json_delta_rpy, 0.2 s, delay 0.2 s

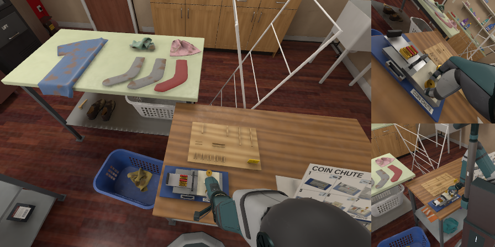R 60 404 69, 0 0 -100, 4 100 0, 13, tips 14 26 124, 16 63 126, 7 45 71. Base. Head 85 55. Camera -53 245 825, 5 57 -82, 100 -9 0

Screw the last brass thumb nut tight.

{"arm": {"position": {"x": 0.0, "y": 0.2, "z": -0.5}, "grip": 0.18, "thumb": {"thumb_x": -8.2, "thumb_y": 2.0, "thumb_z": 0.0}, "index": {"index_x": 9.2, "index_y": -2.6, "index_z": 0.1}}}
